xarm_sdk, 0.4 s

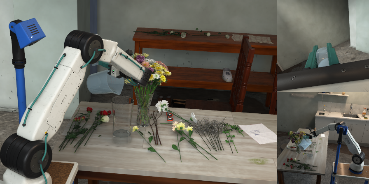R 377 661 382, -86 50 8, 50 86 0, 22. Camera 707 -1250 1000, -8 93 -37, 99 10 3
arm.set_servo_cartesian([376.6, 661.0, 382.4, 2.9, -85.5, -33.1])
arm.set_gripper_position(170)

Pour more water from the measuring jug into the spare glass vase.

arm.set_servo_cartesian([383.9, 657.0, 388.2, -1.2, -81.9, -29.0])
arm.set_gripper_position(0)
